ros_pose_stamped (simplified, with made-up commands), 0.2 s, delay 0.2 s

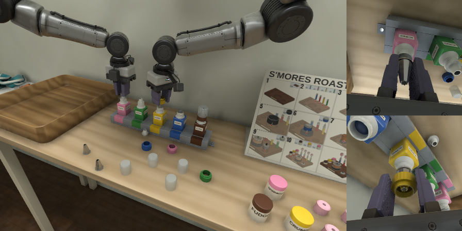R 204 23 137, 5 8 -100, -87 50 0, 32. L 211 186 131, 0 0 -100, -4 -100 0, 19. Base. Camera -349 -199 422, 82 25 -51, 33 -94 6
right_pose: {position: {x: 0.2043, y: 0.0229, z: 0.1374}, orientation: {x: -0.500, y: 0.865, z: 0.024, w: 0.042}}
right_gripper: {position: 0.0323}
left_pose: {position: {x: 0.2111, y: 0.1857, z: 0.1313}, orientation: {x: 1.000, y: -0.018, z: 0.001, w: 0.001}}
left_gripper: {position: 0.0186}
base: {forward: 0.0000, left: 0.0000, turn_left: 0.000}

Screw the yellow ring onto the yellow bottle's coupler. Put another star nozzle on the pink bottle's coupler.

right_pose: {position: {x: 0.2034, y: 0.0207, z: 0.1239}, orientation: {x: -0.498, y: 0.862, z: 0.047, w: 0.081}}
right_gripper: {position: 0.0285}
left_pose: {position: {x: 0.2113, y: 0.1861, z: 0.1217}, orientation: {x: 1.000, y: -0.018, z: 0.000, w: 0.001}}
left_gripper: {position: 0.0141}
base: {forward: 0.0000, left: -0.0001, turn_left: 0.000}
